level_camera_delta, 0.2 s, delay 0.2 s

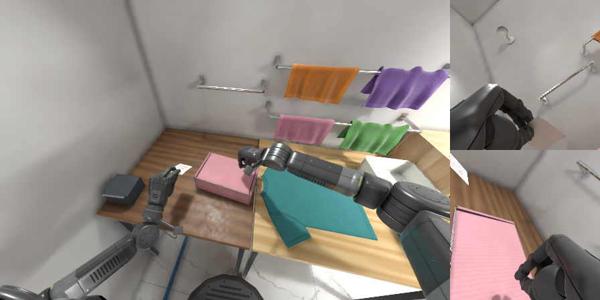R 76 522 453, -12 98 17, -55 -21 81, 0, tips 10 46 122, 21 49 125, 6 44 69, -10 41 61, -22 40 55. L -191 480 383, 21 26 94, -5 97 -25, 0, tips 15 -42 123, 24 -52 125, 6 -53 125, -10 -43 56, -22 -42 51. Base. Head 8 42. Camera 1426, 0 68 73, 100 0 0

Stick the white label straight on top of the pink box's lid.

R503505513497492498500t502500500i500499500m500500500r500500500l501500501 L573506521500503500500t501487495i498506498m499506497r500500500l500500500 B500500500
